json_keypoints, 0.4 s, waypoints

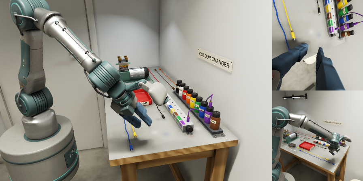R 565 -172 111, 51 27 -82, 85 -28 44, 30. Base. Camera 577 -801 506, -7 92 -39, 100 6 -4
{"arm": {"points": [503.8, -204.3, 209.3, 543.4, -165.4, 100.0, 586.3, -179.4, 122.1]}, "base": [0.0, 0.0, 0.000]}

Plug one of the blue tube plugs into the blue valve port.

{"arm": {"points": [451.2, -197.1, 163.1, 473.1, -188.9, 42.7, 518.6, -179.8, 62.1]}, "base": [0.0, -0.1, 0.000]}
